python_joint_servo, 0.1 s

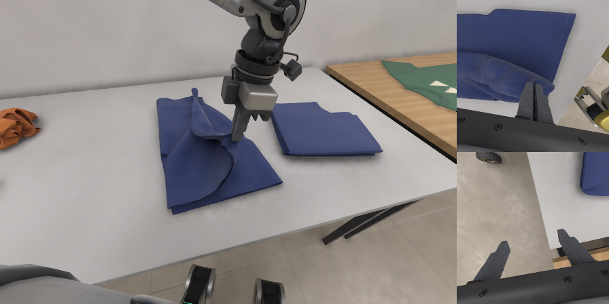R joints 127 78 -104 92 -82 111 -98, 382 -465 1013, 0 0 -100, 93 37 0, 79. L joints 133 6 -126 96 -45 75 -3, 385 43 948, -8 18 -98, -92 -39 0, 3. Torso joints 317. Base. Head 10 48. Camera 118 14 1188, 66 12 -74, 17 -98 0
right.servo_j([2.211, 1.366, -1.823, 1.598, -1.433, 1.940, -1.704])
right.gripper.move(0.079)
left.servo_j([2.329, 0.112, -2.203, 1.683, -0.787, 1.306, -0.044])
left.gripper.move(0.003)
torso.move(0.317)
base.move(0.000, 0.000, 0.000)
head.move(0.175, 0.839)

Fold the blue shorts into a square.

right.servo_j([2.210, 1.366, -1.823, 1.597, -1.432, 1.939, -1.705])
left.servo_j([2.253, -0.023, -2.207, 1.533, -0.769, 1.378, -0.038])
left.gripper.move(0.002)
